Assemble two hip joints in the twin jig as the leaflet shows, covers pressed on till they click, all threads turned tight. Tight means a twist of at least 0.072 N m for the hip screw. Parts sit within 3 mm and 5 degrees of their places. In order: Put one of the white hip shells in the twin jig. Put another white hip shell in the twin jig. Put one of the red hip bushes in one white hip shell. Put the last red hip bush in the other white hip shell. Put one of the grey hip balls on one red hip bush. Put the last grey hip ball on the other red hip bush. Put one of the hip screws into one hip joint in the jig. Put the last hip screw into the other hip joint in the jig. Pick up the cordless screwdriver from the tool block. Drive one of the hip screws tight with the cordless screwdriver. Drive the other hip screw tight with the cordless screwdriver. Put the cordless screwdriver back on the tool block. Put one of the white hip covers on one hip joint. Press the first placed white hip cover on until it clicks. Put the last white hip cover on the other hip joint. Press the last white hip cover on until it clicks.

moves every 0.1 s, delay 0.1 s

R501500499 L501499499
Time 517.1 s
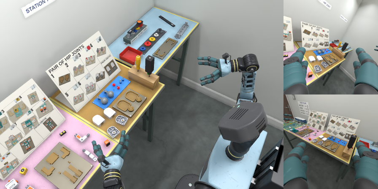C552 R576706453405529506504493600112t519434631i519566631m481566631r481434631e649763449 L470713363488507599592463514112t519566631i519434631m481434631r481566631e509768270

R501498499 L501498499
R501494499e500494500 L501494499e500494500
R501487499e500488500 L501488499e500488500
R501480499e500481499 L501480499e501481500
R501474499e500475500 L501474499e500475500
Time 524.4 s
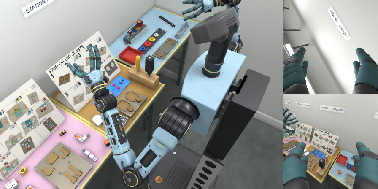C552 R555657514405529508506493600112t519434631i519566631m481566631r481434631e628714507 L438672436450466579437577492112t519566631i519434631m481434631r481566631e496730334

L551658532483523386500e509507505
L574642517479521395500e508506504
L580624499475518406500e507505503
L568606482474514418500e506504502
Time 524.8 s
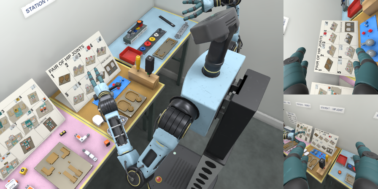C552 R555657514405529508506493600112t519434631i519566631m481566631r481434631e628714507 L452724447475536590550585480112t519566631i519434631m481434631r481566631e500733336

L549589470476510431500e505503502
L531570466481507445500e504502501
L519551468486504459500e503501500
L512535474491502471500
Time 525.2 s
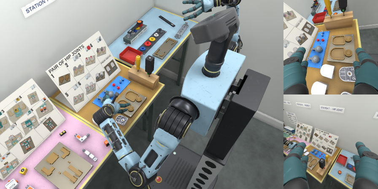C552 R555657514405529508506493600112t519434631i519566631m481566631r481434631e628714507 L469753439522558578588522459112t519566631i519434631m481434631r481566631e503735336

L508522483494501481500
L504511490
hold
hold
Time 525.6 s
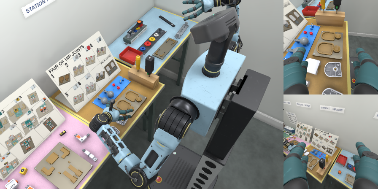C552 R555657514405529508506493600112t519434631i519566631m481566631r481434631e628714507 L472760433535557574590501457112t519566631i519434631m481434631r481566631e503735336

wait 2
L501500499
L501501499t500495500i500505500m500505500r500495500
L502509499t500488500i500512500m500512500r500488500
L504519499t500488500i500512500m500512500r500488500
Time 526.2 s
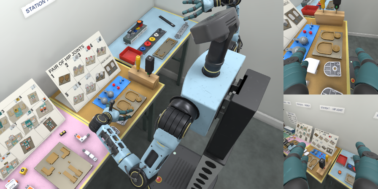C552 R555657514405529508506493600112t519434631i519566631m481566631r481434631e628714507 L472760433535557574590500457111t519563631i519436631m481436631r481564631e503735336

L506526500500501500500t500489500i500511500m500511500r500489500
L506527500t500493500i500507500m500507500r500493500
L504520499t500491500i500513501m500513501r500487501
Lt500498500i500502500m500502500r500498500
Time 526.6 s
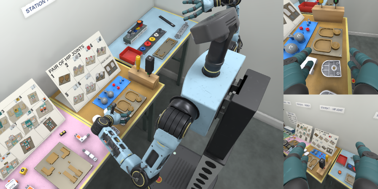C552 R555657514405529508506493600112t519434631i519566631m481566631r481434631e628714507 L473768433536557574590500456085t519550631i519449631m481449631r481551631e505736336

Lt500499500i500501500m500501500r500499500
L501501499t500485499i500521498m500521498r500479498
Lt500499499i500501499m500501499r500499499
Lt500492500i500513499m500513499r500487499
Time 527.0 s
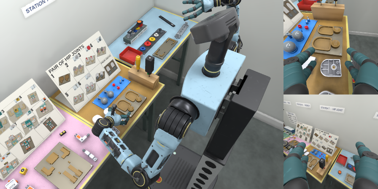C552 R555657514405529508506493600112t519434631i519566631m481566631r481434631e628714507 L473770433536557574590500456063t519540631i519461632m481461632r481539632e506736337

Lt500508500i500491499m500491499r500509499
hold
Li500491500m500491500r500509500
L501499498
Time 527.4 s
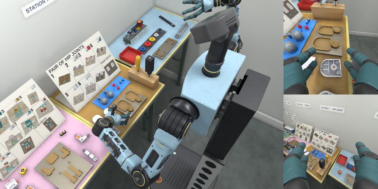C552 R555657514405529508506493600112t519434631i519566631m481566631r481434631e628714507 L473770433536557574590500456073t519545631i519457631m481457631r481543631e506736337

hold
hold
hold
L500509500
L500519500
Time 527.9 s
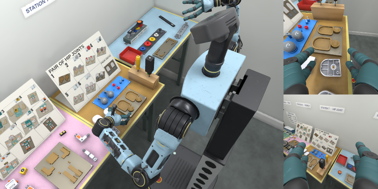C552 R555657514405529508506493600112t519434631i519566631m481566631r481434631e628714507 L474770433536557574590500456077t519547631i519454631m481454631r481546631e506736336

L500525500
L501525500t500494500i500506500m500506500r500494500
L501519499t500488500i500512500m500512500r500488500
L501511499t500488500
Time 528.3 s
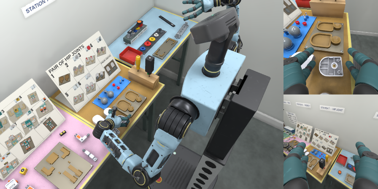C552 R555657514405529508506493600112t519434631i519566631m481566631r481434631e628714507 L473776433536557574590500456075t519546631i519454631m481454631r481546631e507737338

Lt500488500i500512500m500512500r500488500
L500502499m500501500r500499500
Lt500498499i500504499m500507499r500493499
Lt500496499i500510498m500516498r500485498
